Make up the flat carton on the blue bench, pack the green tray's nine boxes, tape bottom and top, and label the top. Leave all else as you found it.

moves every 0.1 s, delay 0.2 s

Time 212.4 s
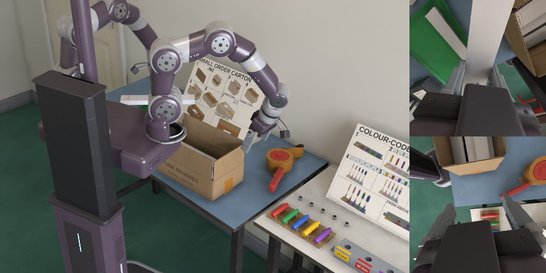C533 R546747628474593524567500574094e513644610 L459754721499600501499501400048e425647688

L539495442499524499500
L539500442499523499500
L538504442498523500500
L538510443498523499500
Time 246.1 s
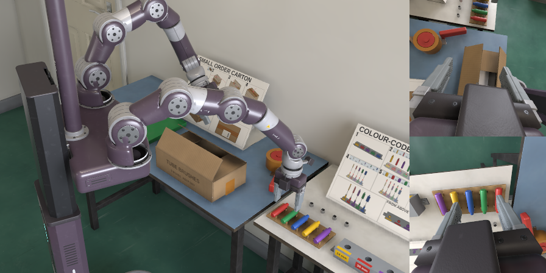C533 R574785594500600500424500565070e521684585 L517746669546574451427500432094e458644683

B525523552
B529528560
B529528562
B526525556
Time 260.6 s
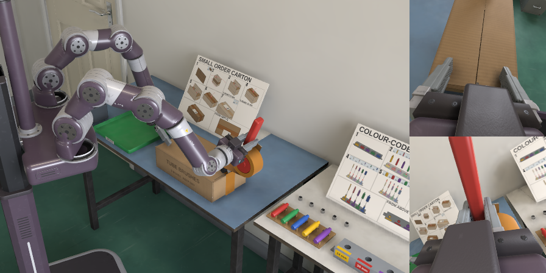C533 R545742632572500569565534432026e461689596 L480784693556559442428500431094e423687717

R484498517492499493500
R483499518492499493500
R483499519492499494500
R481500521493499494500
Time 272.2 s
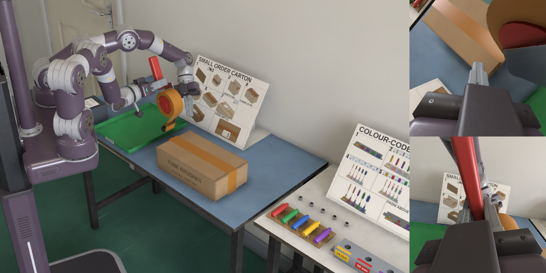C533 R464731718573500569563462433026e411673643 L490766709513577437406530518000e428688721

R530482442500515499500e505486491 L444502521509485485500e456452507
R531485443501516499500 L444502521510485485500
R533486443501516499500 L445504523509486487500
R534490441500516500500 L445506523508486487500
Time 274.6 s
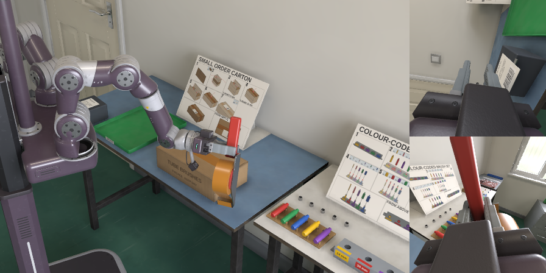C533 R529731595593499463466463414026e443671611 L359773768584500554500600500030e317705729

hold
hold
B500500505
R500498499499500501500 B498499518
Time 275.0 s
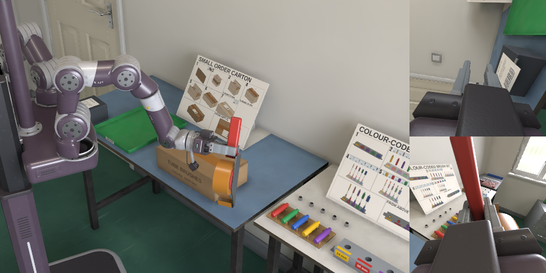C533 R529731594593500463466463414026e443671611 L359773767583500555500600500030e317706729

B497498532
R499498499 B497497538
B498498531
B499499515
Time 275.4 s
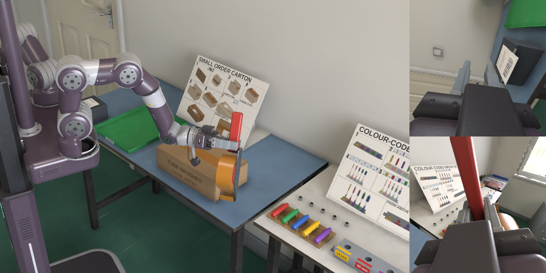C533 R532731604595500470472462412026e444671614 L351773766580500560500600500030e312706726

hold
hold
hold
hold
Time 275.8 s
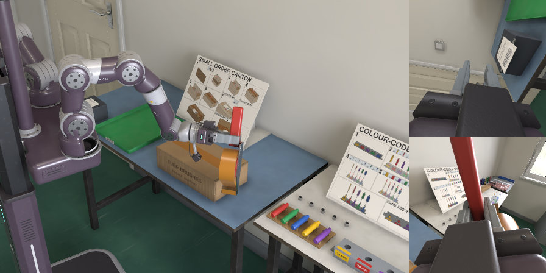C533 R533731611596500474476463411026e445671618 L345773765577500564500600500030e307706722

R500499498 L500518499
R500500498 L501533499
L501526499
hold
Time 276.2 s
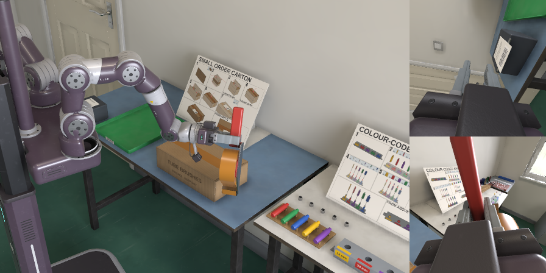C533 R533731610596500474476463411026e445671618 L346778764577499563501600500030e307709722

hold
hold
hold
hold
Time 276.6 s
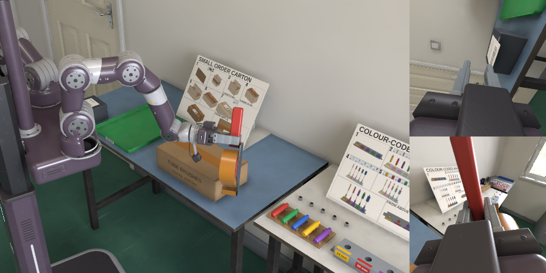C533 R533731610596500473475463411026e445671617 L346782764577500563500600500030e306715722

R501499500
hold
hold
hold
L505511503500499500500
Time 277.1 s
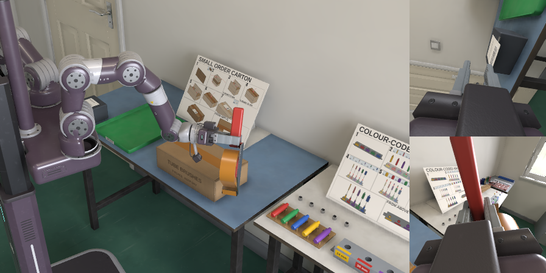C533 R533731610596500473475463411026e445671618 L346782764577500564500600500030e306715722

L509522507
L512525509500498500500
L512520509
L513511510
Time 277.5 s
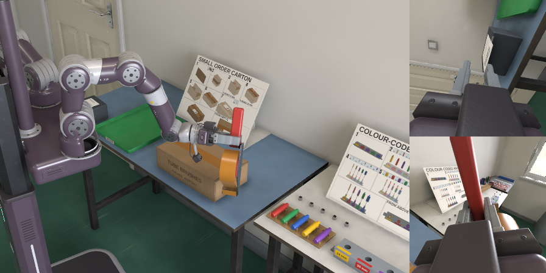C533 R533731610596500474476463411026e445671617 L349790767576499565501600500030e309722725

L513504511
L514501511
L513500511
L508499507
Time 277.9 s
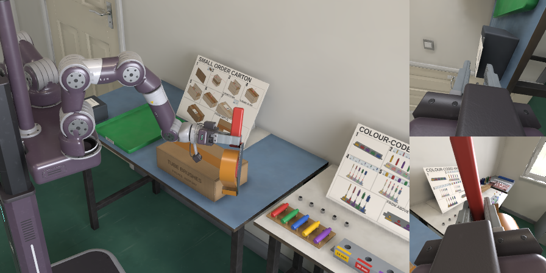C533 R533731610596500473475463411026e445671618 L354793771576499565501600500030e313725728

L502499502
hold
hold
L500499499500500500470
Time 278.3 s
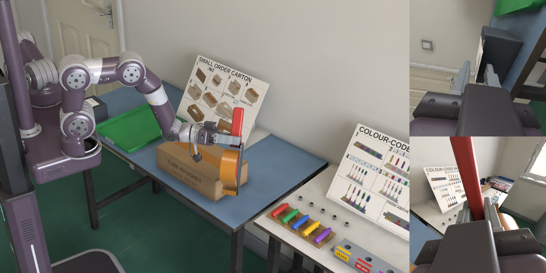C533 R533731610596500473475463411026e445671618 L357793774576500565500600500030e316725731

hold
hold
hold
hold
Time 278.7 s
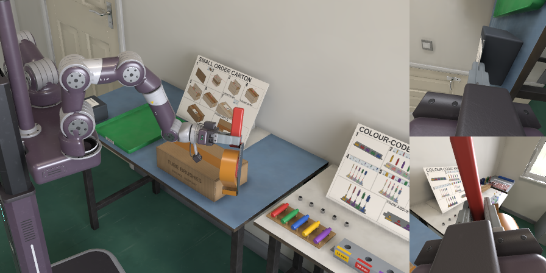C533 R533731610596500473475463411026e445671618 L357793774576500565500600500000e316725731

hold
L494496495499500501500
L488492490498500502500
L485488487497500503500
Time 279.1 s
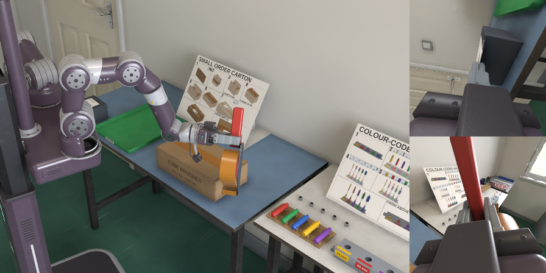C533 R533731610596500473476462411026e445671618 L357792773576501565499600500000e315724731

R499499498 L486485487497500503500
L487480488496500504500
L487474489496500505500
L487470489496501505500
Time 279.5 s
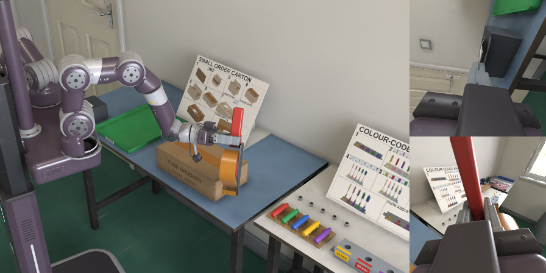C533 R533731610596500473475463411026e445671617 L350786768575508566494600494000e310714726

L492470488496502505500
L518480485497507503500
L546490482499513502500
L560494480500516501500
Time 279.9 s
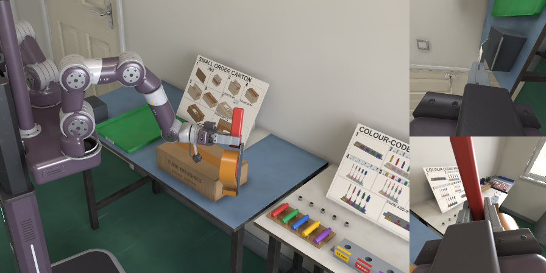C533 R533731610596500473475463411026e445671617 L348776764575517564487599489000e309700722

L561495478500516501500
L560495475500516500500
L559495474500516500500
Re499500500 L558495474501516501500e540496523
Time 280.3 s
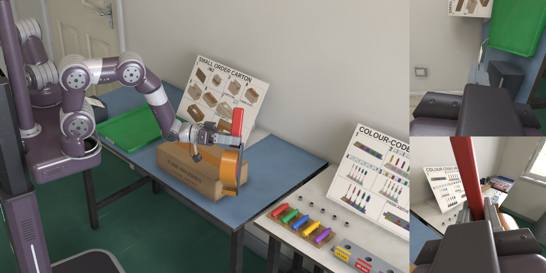C533 R533731610596500473475463411026e445671617 L373774755587519546482598492000e319695727

L557495473501516501500
L557495472500516501500
L555496471500516501500
L555495469500516500500
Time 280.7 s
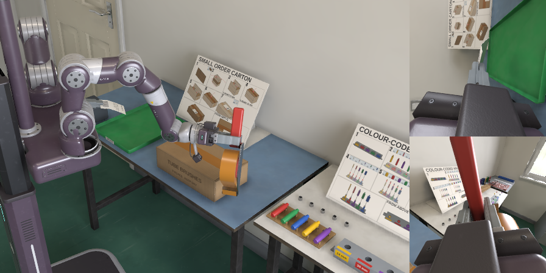C533 R533731610596500473475463411026e445671617 L398772744595521525479598497000e337693736

L553495468500516500500
L553494467500516501500
L551494466500515501500
L551494464500515501500
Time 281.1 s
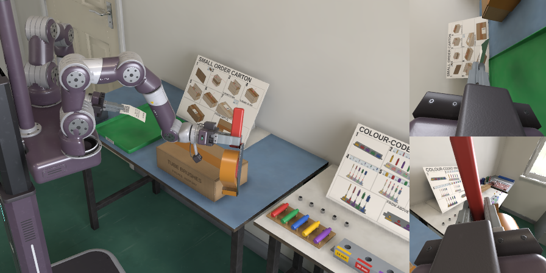C533 R533732610596501473476463411026e445671617 L425770729597523499477597502000e369689735

L550495464500516501500
L549495463500516501500
L549494462500516501500
L547494460500516501500
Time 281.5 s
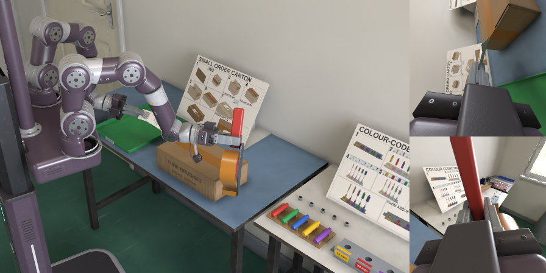C533 R533732610596500473475463411026e445671617 L444769716595524480477597507000e385687727

L545494459500515501500
L544494458500515501500
L543494457500516501500
L541494456501516501500
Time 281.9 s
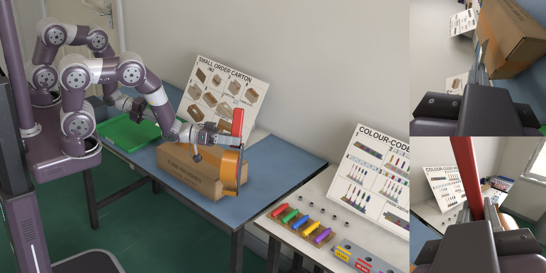C533 R533732610596501473476463411026e445671617 L465767698588526459477597512000e399685716

L540494454501516501500
L538494453500515501500
L534494455500514501500
L520495472500509501500
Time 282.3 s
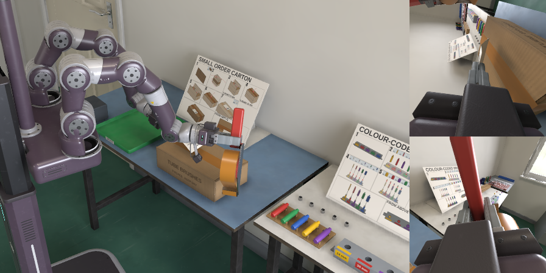C533 R533732610596501473476463411026e445671617 L485765676574527438480596518000e413688704

L506497490
hold
L498498501500500499500
hold
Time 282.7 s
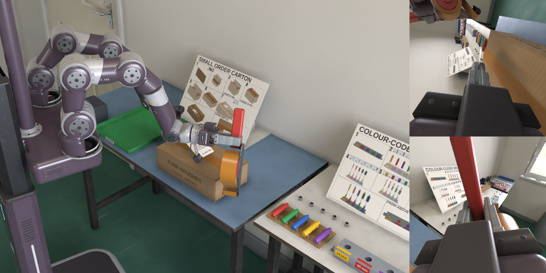C533 R533732610596500473476463411026e445671617 L491764668568528432480596519000e416689701

L500501500
L499510501502500501500
L498520502503500503500
L497524503503500504500
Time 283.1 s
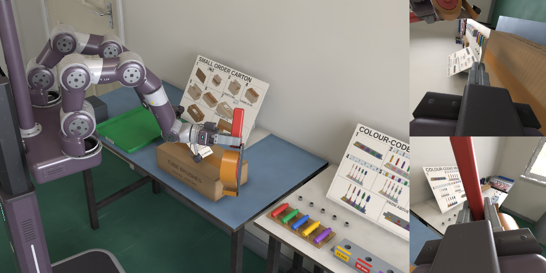C533 R533732610596500473476463411026e445671617 L491765668568528432480596520000e416690701

L496523503504500504500
L494520504506500505500
L493517505506500506500
L493516506507499507500
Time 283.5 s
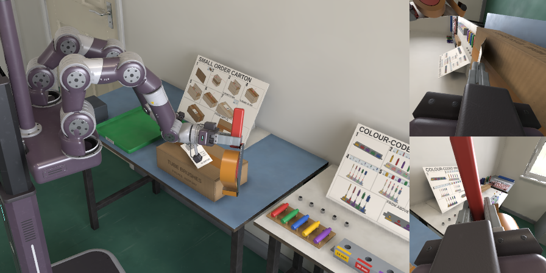C533 R533732610596500473476463411026e445671617 L490775669566535434475594525000e418695701

L494515506508499508500
L496509503506500506500
hold
hold
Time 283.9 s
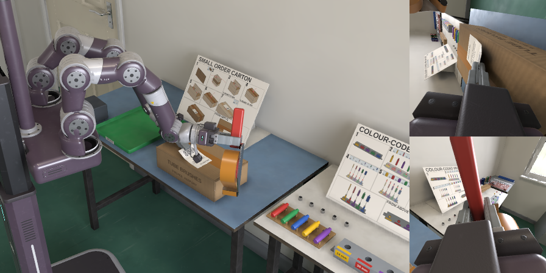C533 R533732610596500473476463411026e445671617 L488782672562549439465587535000e418694701

hold
hold
hold
L497498501
hold
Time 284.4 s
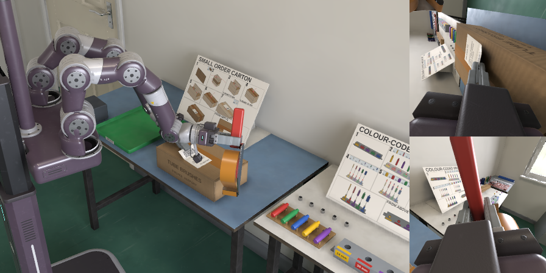C533 R533732610596500473476463411026e445671617 L488782672561550439464587535000e418694701

L497499501
hold
hold
L498499501500500500512
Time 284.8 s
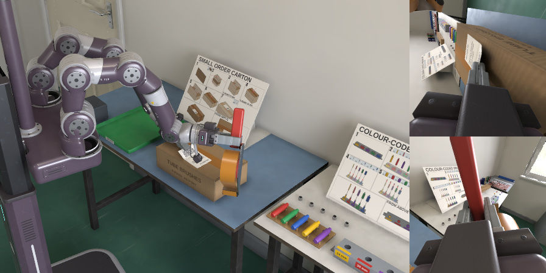C533 R533732610596500473476463411026e445671617 L488782672561550439465587535000e418693701

hold
hold
hold
L497498501
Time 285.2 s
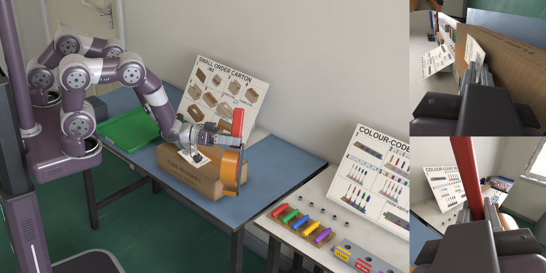C533 R533732610596500473476463411026e445671617 L488782672561550439464587535012e418694701

L492497506
L487496512501500501500
L485495515502500502500
L486493513503500503500
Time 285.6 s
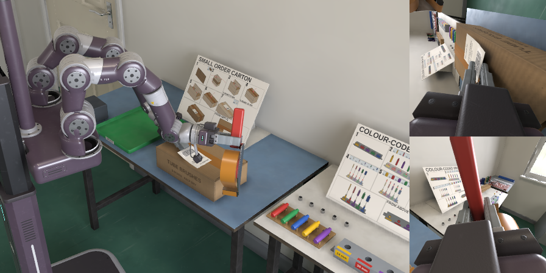C533 R533732610596500473476463411026e445671617 L485782674561551439464586536012e417692703

L495487504507500507500
L505482494510500511500
L513489487509500509500
L516501484505500505500
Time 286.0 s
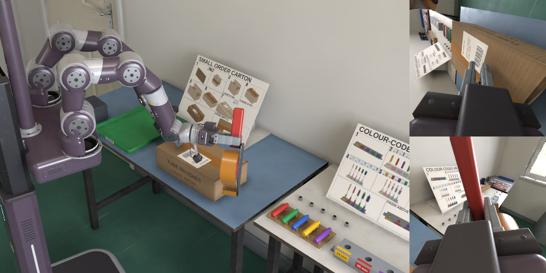C533 R533731610596500473475463411026e445671617 L482778677557560444458580542012e415686703

L513511487
L508514492
L503515495
L501515497
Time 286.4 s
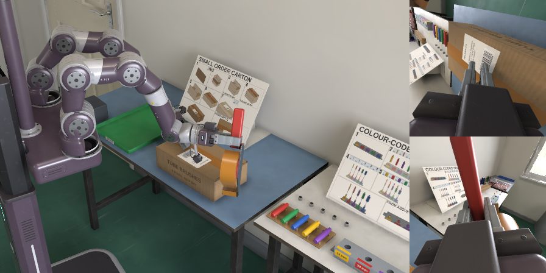C533 R533732610596501473476463411026e445671617 L489780671552567448452574547012e418683697

L500509499500500499500
L499503500
L500494499
L502485496
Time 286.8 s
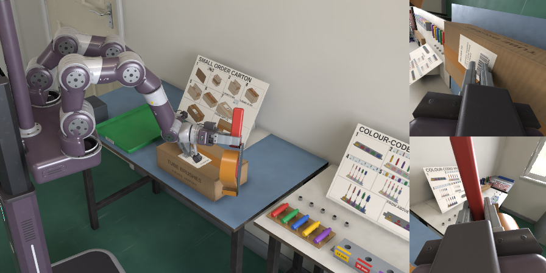C533 R533731610596500473475463411026e445671617 L490783670553566447453575547011e420688696

L509483490
L513491485
L512501487
L507508492
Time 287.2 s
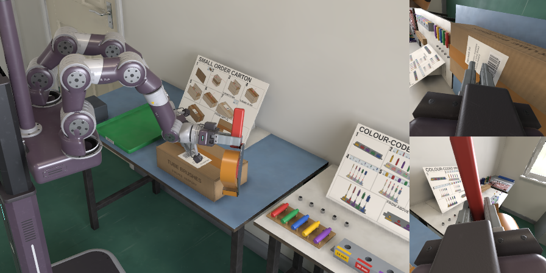C533 R533732610596500473475463411026e445671617 L493779667553567447453575547012e420685694

L503512496
L502513499
L499508500
L498503500
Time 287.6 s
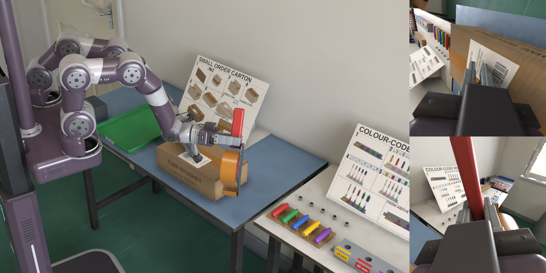C533 R533732610596500473476463411026e445671617 L496783663553566447453575547011e423691692

L499494498
L502485496
L509484490
L513491485
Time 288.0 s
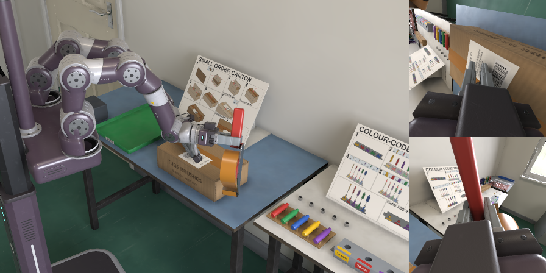C533 R534732610596500473476463411026e445671617 L497781662553567447453575547012e423689691

L512501487
L508508492
L503512496
L500513499
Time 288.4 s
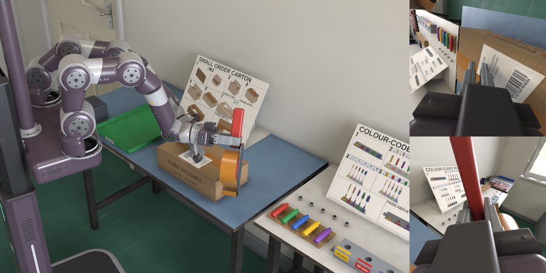C533 R533732610596501473476463411026e445671617 L502780657553567447453574547012e425690688

L499508500
L499503500
L500494499
L499483499
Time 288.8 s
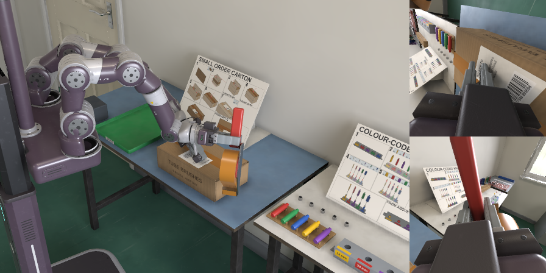C533 R533731610596500473475463411026e445671617 L503783656553566447453575547011e426694688

L494470505
L486464512
L481461516
L481463517
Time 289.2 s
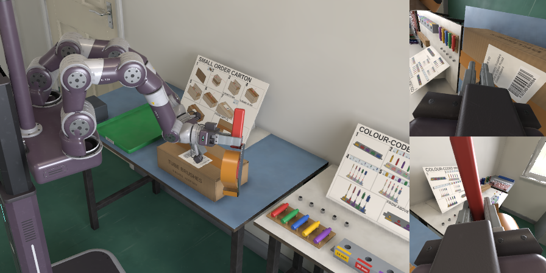C533 R534732610596500473476463411026e445671617 L502775658553567448453575547012e424688688

L488476511
hold
hold
hold
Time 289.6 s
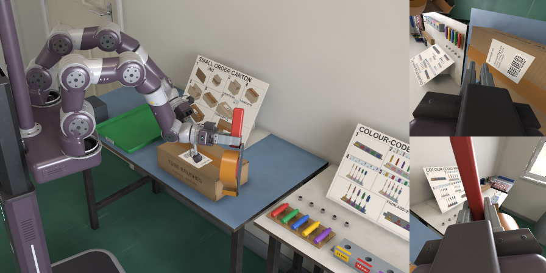C533 R533731610596500473476463411026e445671617 L496763663553566448453575547012e418675691

R497503494512501503500
R496509488525501505500
R495510485529499506500
R495512485529498507500
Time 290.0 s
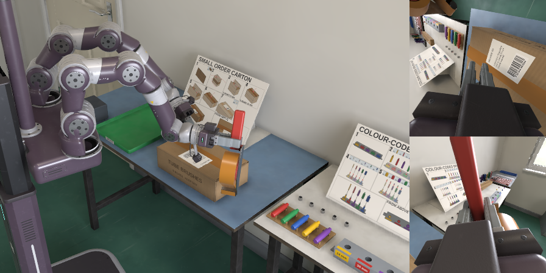C533 R533733608596507473476474406026e445670617 L496763663553567447453575547012e418674691

R496511485529499507500
R496511486529500507500
R495511486529501508500
R495511486529503509500
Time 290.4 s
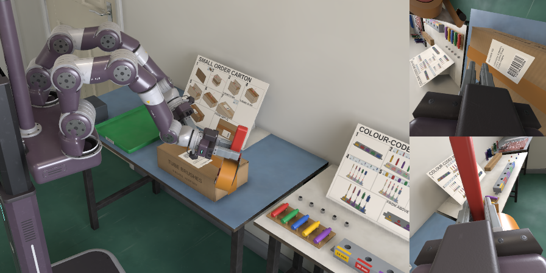C533 R532740601595528485478522405026e441665608 L496763663553567447453575547012e418674691

R495510485527505510500
R494511485526508511500
R494511484525512512500
R495511483523516513500
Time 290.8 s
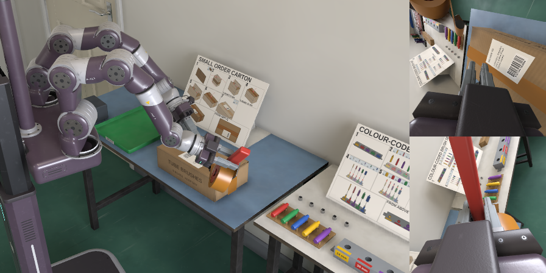C533 R531745596590543494469553421026e440663604 L496763663553567447453575547012e418674691

R495510482520519513500
R494510483518522512500
R493510484518522511500
R493511484519521511500
